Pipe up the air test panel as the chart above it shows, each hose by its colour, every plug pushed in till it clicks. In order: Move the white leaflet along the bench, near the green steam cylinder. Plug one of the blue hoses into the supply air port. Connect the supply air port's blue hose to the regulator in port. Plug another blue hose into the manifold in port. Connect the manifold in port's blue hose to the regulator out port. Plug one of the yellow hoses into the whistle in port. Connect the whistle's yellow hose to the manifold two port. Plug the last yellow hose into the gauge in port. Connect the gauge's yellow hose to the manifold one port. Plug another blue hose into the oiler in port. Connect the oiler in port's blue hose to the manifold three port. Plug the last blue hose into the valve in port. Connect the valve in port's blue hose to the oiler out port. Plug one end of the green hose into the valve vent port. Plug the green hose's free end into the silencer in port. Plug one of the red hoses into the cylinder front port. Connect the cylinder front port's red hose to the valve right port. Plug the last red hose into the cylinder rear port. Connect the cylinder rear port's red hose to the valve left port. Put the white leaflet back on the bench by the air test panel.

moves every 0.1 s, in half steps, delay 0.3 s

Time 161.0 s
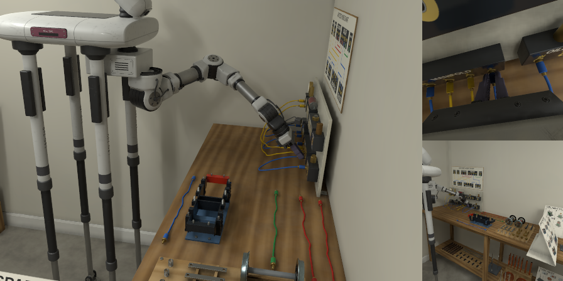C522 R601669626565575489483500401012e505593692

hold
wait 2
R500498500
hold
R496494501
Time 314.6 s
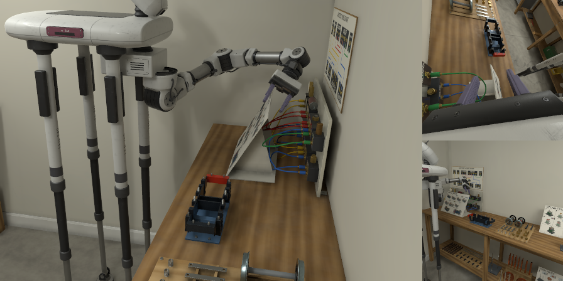C522 R562608605454568443413454515060e518584693

B500536500
B500533500
B499528500
B499520500
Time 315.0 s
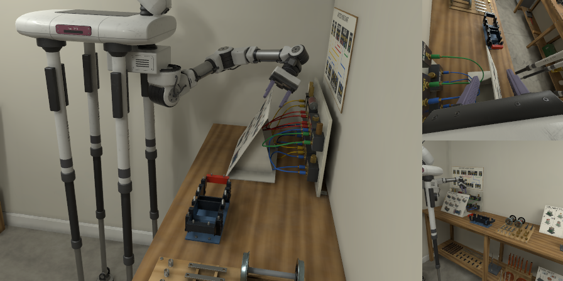C522 R564608621454568443413454515060e521584709

B500512500
hold
hold
hold
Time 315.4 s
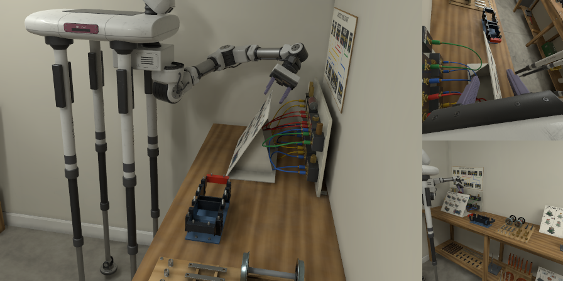C522 R566608632454568443413454515060e522584718

hold
hold
hold
hold
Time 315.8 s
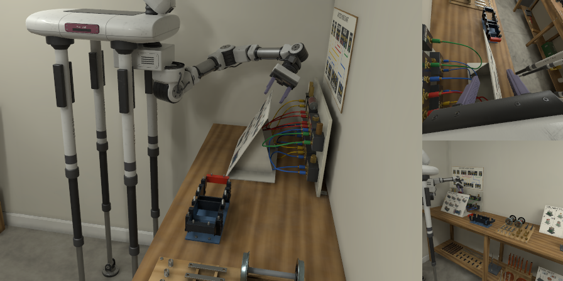C522 R566608632454568443413454515060e522584718

R494512495500502500500
R489526488
R485534482500502500500
R480534475
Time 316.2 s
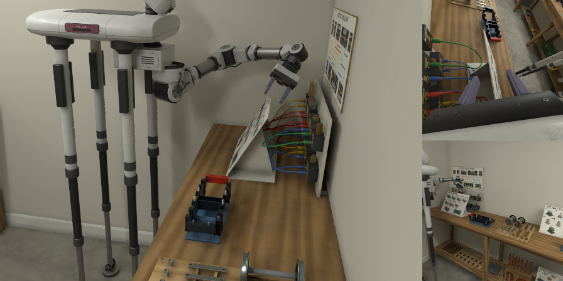C522 R566609632454568443413454515060e522585718

R477532475
R478530476
R485524482
R491516487
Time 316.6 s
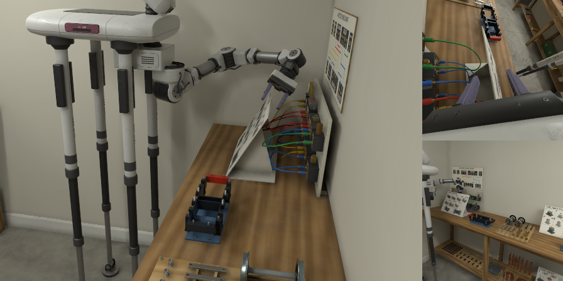C522 R562616628453568444413454517060e523588719

hold
R499502498
R500500500500500500460
R500500500500500500460
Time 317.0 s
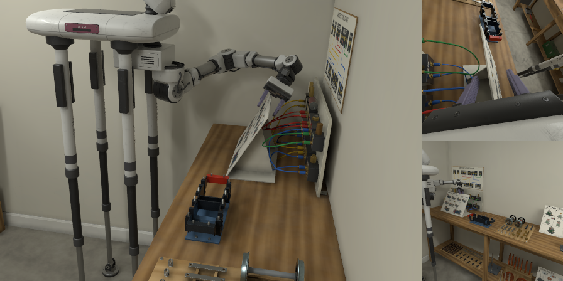C522 R559620624453568444413453517060e523589720

R500500500500500500460
hold
R500500500500500500460
R500500500500500500465
hold
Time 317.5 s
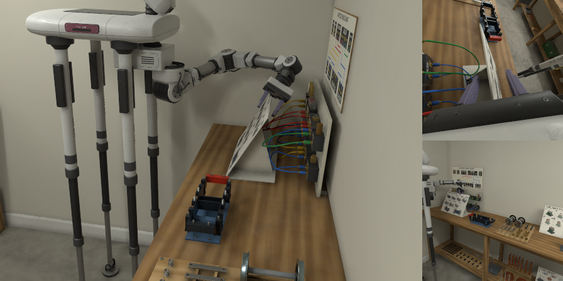C522 R559620624453568444413453517042e523589720

hold
hold
hold
hold
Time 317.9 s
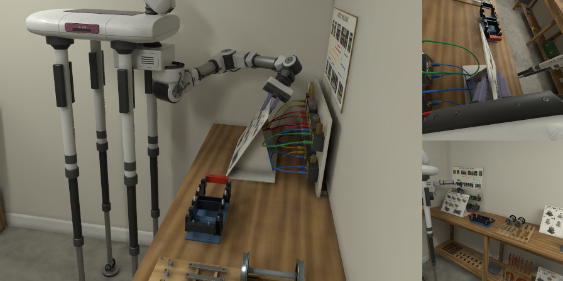C522 R559620624453568444413453516004e523589720

hold
hold
R500498500
hold
R502498499
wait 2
R500498500
hold
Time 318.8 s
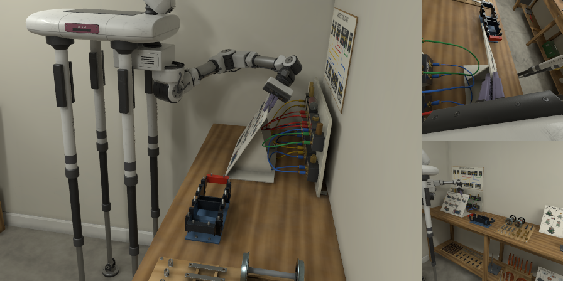C522 R559620624453568444413453516003e523589719

R500494500
R497492502500500503500
R480492507501500504500
R463494509e478486518
R449494511501500502500
R440494513
